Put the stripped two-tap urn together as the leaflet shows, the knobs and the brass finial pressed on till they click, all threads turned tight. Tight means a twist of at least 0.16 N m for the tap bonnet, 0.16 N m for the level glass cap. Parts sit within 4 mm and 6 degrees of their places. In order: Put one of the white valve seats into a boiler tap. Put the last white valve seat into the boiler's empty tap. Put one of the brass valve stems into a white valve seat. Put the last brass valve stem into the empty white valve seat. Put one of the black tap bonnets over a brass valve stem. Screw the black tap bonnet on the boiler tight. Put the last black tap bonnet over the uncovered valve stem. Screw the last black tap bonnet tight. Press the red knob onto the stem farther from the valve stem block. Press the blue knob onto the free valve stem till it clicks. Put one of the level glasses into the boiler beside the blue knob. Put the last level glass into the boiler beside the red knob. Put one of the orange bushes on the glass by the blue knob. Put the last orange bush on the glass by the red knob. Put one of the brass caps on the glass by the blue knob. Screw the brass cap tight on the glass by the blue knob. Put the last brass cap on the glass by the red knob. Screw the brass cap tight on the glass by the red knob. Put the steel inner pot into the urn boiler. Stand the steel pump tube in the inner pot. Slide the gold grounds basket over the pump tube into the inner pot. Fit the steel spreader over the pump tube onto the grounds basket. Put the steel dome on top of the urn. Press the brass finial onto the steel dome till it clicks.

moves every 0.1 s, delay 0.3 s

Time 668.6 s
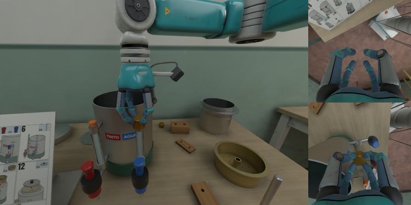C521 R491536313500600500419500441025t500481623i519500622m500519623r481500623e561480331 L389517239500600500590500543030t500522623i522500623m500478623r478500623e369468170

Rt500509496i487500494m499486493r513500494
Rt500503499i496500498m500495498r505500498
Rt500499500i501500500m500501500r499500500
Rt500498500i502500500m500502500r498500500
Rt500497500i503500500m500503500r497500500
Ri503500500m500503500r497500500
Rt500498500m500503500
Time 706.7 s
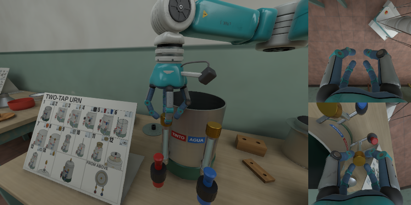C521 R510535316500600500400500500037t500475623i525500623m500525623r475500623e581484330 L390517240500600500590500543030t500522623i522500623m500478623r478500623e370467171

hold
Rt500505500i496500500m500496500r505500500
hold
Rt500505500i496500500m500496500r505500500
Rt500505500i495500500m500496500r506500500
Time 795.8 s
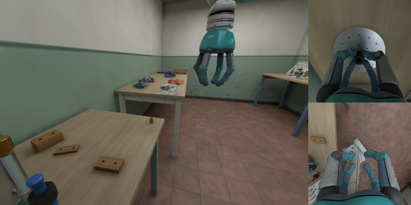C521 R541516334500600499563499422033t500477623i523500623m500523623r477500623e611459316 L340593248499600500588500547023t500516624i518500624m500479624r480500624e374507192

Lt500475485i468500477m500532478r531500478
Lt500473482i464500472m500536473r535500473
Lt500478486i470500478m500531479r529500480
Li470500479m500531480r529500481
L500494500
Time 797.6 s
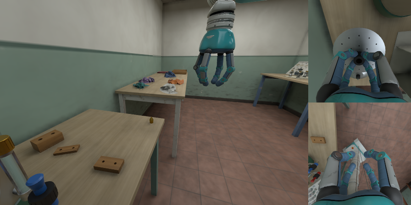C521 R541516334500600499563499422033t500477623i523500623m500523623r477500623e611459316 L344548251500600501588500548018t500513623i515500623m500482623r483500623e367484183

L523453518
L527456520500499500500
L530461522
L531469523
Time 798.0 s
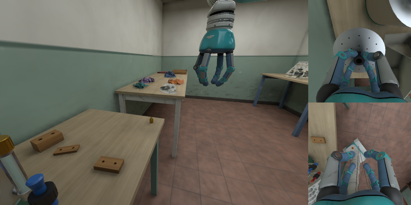C521 R541516334500600499563499422033t500477623i523500623m500523623r477500623e611459316 L351524257500600500587500549018t500513623i515500623m500482623r483500623e367476187

L534476524
L536482524e507487527
L539489526500499500500e509485529
L542495527e510493529
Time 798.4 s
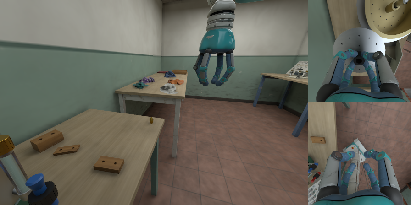C521 R541516334500600499563499422033t500477623i523500623m500523623r477500623e611459316 L363508268500600500586500550018t500513623i515500623m500482623r483500623e369470197

L538503524
L532508519500500499500
L522511513
L515511508
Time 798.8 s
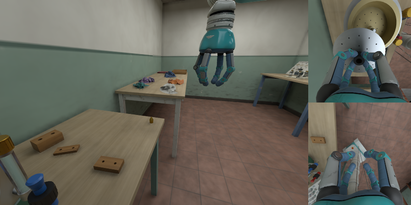C521 R541516334500600499563499422033t500477623i523500623m500523623r477500623e611459316 L380503280500600500586500551018t500513623i515500623m500482623r483500623e372466210

L508510504
L503507501
L501503499
hold
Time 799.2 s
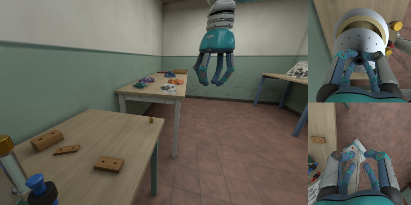C521 R541516334500600499563499422033t500477623i523500623m500523623r477500623e611459316 L391508286501600500586499551018t500513623i515500623m500482623r483500623e375469217

hold
L500498499
hold
Lm501540468
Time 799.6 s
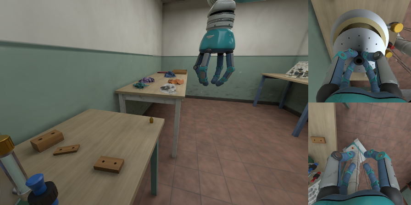C521 R541516334500600499563499422033t500477623i523500623m500523623r477500623e611459316 L392511287501600500586499551018t500513623i515500623m500482623r483500623e375470218

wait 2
L500500499m501539468
L499502500501500501500m501539468
L499503501m501539468
L498503501501500501500m501539468
L498503501502500501500m501539468
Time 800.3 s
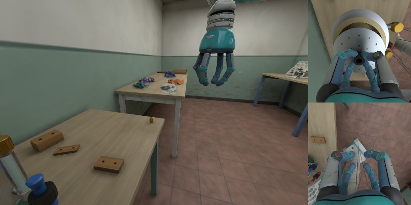C521 R541516334500600499563499422033t500477623i523500623m500523623r477500623e611459316 L391511287501600500586499551018t500513623i515500623m500482623r483500623e375470217

L500503500m501539468
L501504499m501539468
L500503499i462500467m501539468
L500502499i462500466m501539468
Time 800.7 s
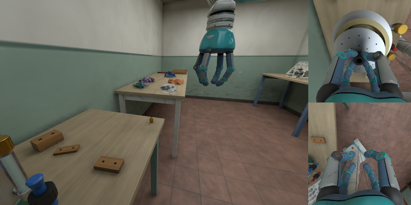C521 R541516334500600499563499422033t500477623i523500623m500523623r477500623e611459316 L390513288499600502586500551018t500513623i515500623m500482623r483500623e375471217

L500502499m501539468
L501502499m501539468
L501502499t501472480m501539468
L500498499m501539468
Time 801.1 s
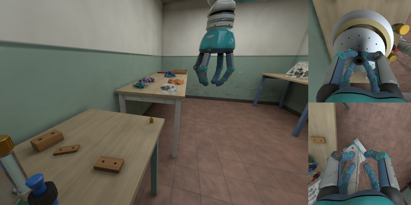C521 R541516334500600499563499422033t500477623i523500623m500523623r477500623e611459316 L390515288499600503586499551018t500513623i515500623m500482623r483500623e375472217

Lm502539468
L500499500m502539468
Lm502539468
Lm502539468
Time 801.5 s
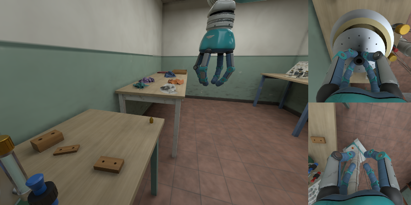C521 R542515337500600499562499422033t500477623i523500623m500523623r477500623e611458318 L390514291499600503586499550018t500513623i515500623m500482623r483500623e374471220

Lm502539468
Lm502539468
L501494499m502539468
L501490499m502539468
L500488499t501472480m502539468
L500489499t501472480m502539468
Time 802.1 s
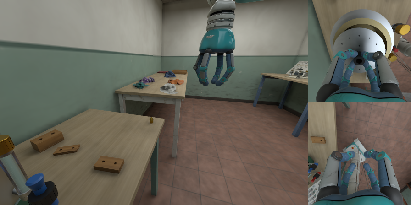C521 R541516334500600499563499422033t500477623i523500623m500523623r477500623e611459316 L390515288499600503586499551018t500513623i515500623m500482623r483500623e375472217

Lt501472480m502539468
L501496500t501472480m502539468
Lt501472480m502539468
L501498499t501472480m502539468
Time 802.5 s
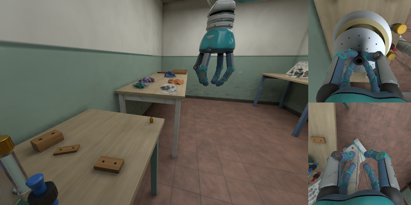C521 R541516334500600499563499422033t500477623i523500623m500523623r477500623e611459316 L390511288499600503586499551018t500513623i515500623m500482623r483500623e375470217

Lt501472480m502539468
Lt501472480m502539468
Lt501472480m502539468
Lt501472480m502539468
Lt501472480m502539468
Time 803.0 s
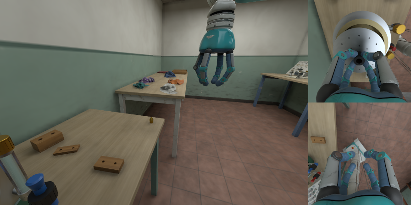C521 R541516334500600499563499422033t500477623i523500623m500523623r477500623e611459316 L390511288499600503586499551018t500513623i515500623m500482623r483500623e375470217

L499500500t501472480m502539468
L498502501t501472480m502539468
L498504501t501472480m502539468
L499504501t501472480m502539468
L499503500t501472480m502539468
L499503500t501472480m502539468
L500504499t501472480m502539468
